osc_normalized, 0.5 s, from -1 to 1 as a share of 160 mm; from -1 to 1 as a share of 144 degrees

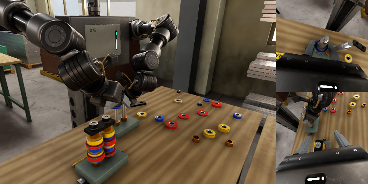R 549 -241 257, -31 68 -67, 91 41 0, 78. L 370 -106 140, -73 -11 -67, -16 99 1, 43. Base. Camera 1010 -574 518, -67 64 -37, 68 73 2

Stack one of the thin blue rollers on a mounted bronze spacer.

[0.000, 0.000, 0.000, 0.000, 0.000, 0.000, -0.42, 0.000, 0.000, -0.346, 0.000, 0.000, 0.000, 0.40, 0.000, 0.000, 0.000]
